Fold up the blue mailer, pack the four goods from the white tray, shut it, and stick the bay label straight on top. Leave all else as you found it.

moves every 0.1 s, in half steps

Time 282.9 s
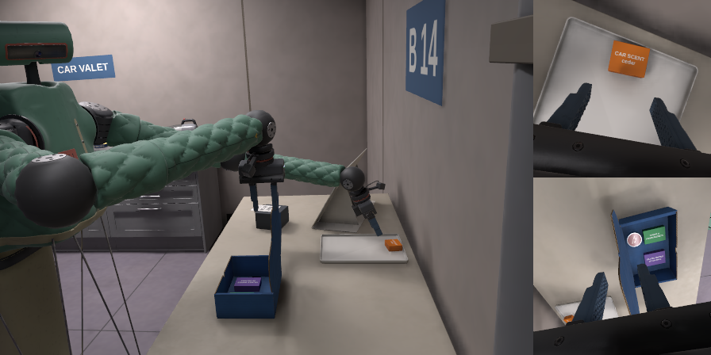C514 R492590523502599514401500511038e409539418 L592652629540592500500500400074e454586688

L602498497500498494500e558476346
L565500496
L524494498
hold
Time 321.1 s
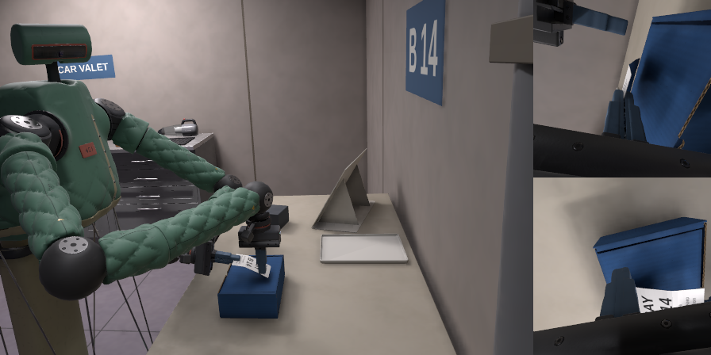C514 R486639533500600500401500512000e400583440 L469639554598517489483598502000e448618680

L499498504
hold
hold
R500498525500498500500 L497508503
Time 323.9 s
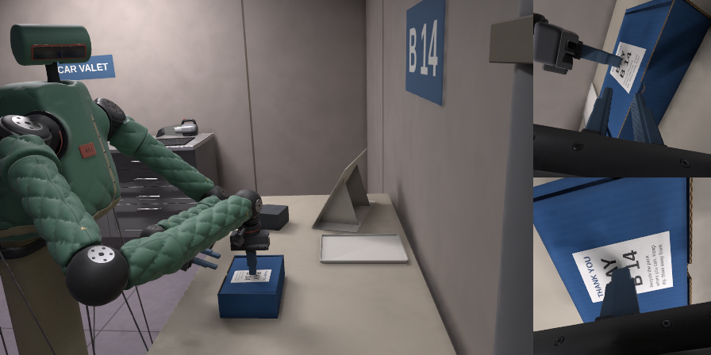C514 R478650554500600500401500511000e407592449 L451644563592532479466594493025e432633698

R497518503 L505486542479514531505
L503486541479514531500e491466588
R497506501 L503486541479512531506e493460584
R496492501499500502500 L505486542480512529500
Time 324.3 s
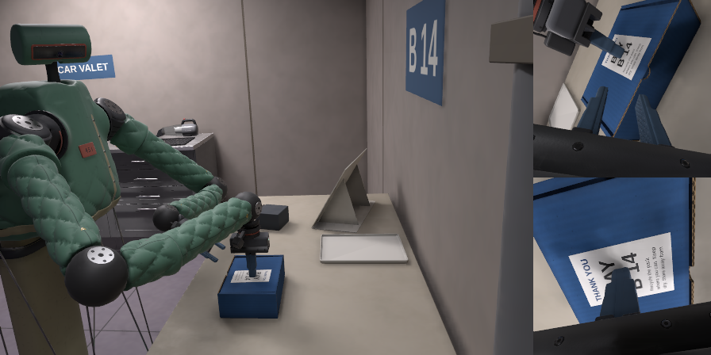C514 R477652554501600500401500511000e406593450 L452641572578549463442580483036e429626716

R487480502 L503486541481514532506
R462476506 L501484540481514532500
R441484507 L499480540480514529506
R449504506 L500482542479514531500
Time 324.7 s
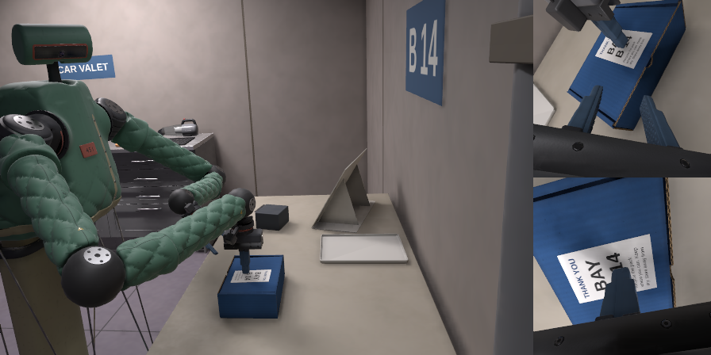C514 R472649554500600500401500511000e404592447 L453639580564559450426564480048e426617734

R475520504 L499484542479514531505
R491524503 L502484543479514531500
R497516501 L503484541479514531506
R500508500 L503482541479514531500
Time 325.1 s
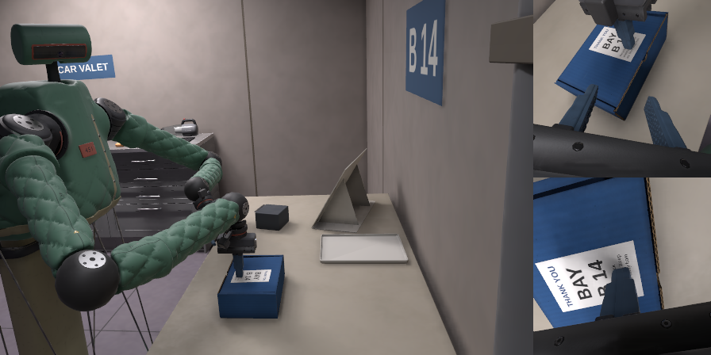C514 R467652555500600500401500511000e402594447 L454635590542562433410539480059e421604751

R500506500 L501482540482514530505
R500490500 L501480540482514530500e496416556
R499470497500500500519 L501478540481514532506
R494450481 L501480536482512530500
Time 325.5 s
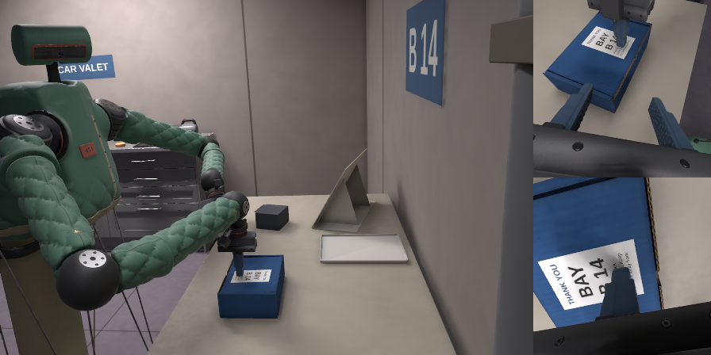C514 R468651555499600500401499511000e403593447 L454632597524559423403519485070e418588764

R486440461 L499480535483512526500
R481440445500500500537 L498484525487508519500
R479442436 L497490509
R479448425500500500516
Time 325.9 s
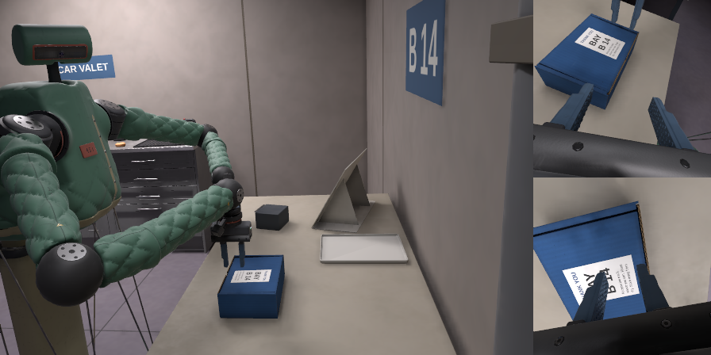C514 R465640546500600500401500511037e396586439 L455628604509553416401501490070e417577770

R477456418e446454448 L497500497500502500500
R476460414500500500517
R474462413 L498500499500500500500
R478472434
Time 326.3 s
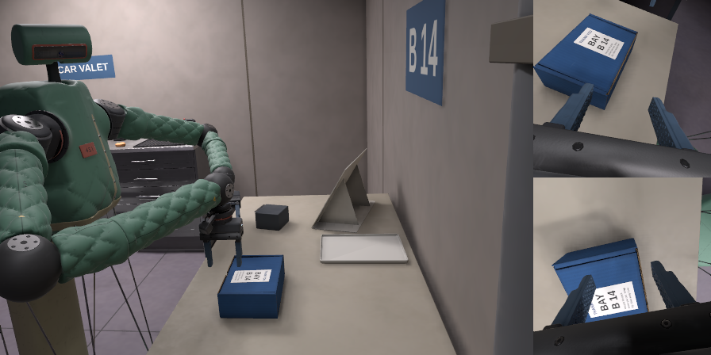C514 R460630527500600500401500511070e383576427 L455629604508553416400500491070e417576770

R489486471
R497496495
hold
R499498502
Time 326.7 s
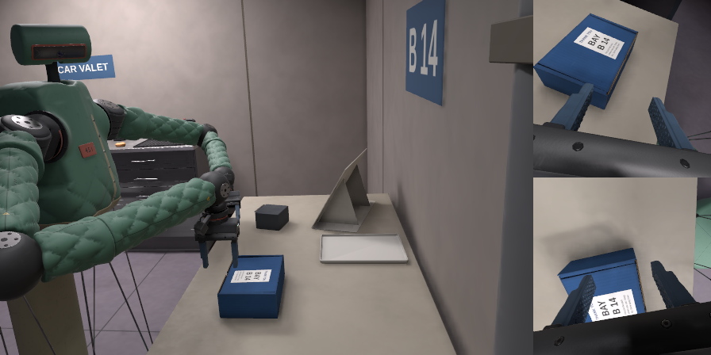C514 R459628523500600500401500511070e379574425 L455629603508553416400500490070e417576770

hold
hold
hold
hold
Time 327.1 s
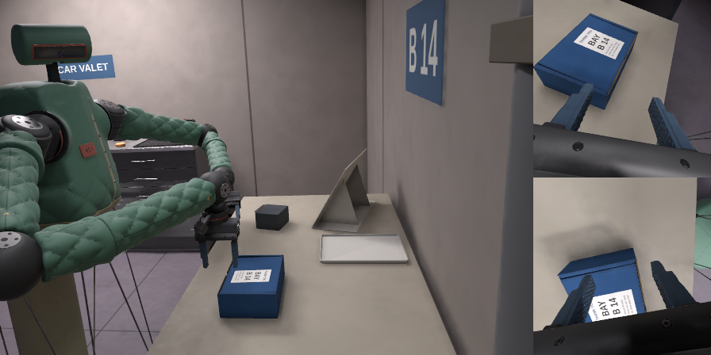C514 R459628523500600500401500511070e379574425 L455629603508553416400500491070e417576770

hold
hold
hold
hold
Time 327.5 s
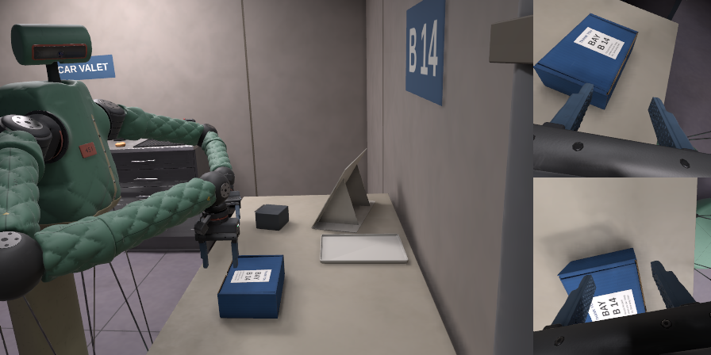C514 R459628523500600500401500511070e379574425 L455629603508553416400500490070e417576770

hold
hold
hold
hold
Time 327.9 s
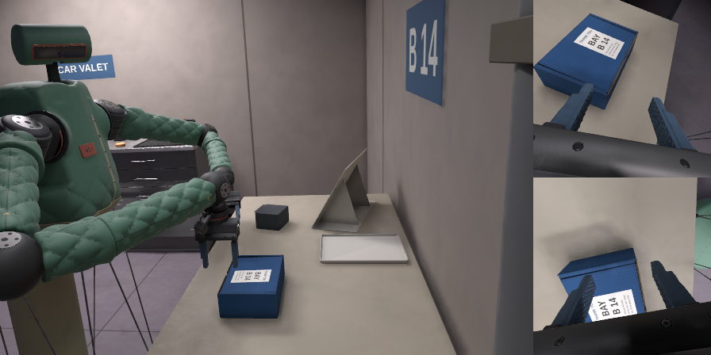C514 R459628523500600500401500511070e379574425 L455629603508553416400500490070e417576770

done
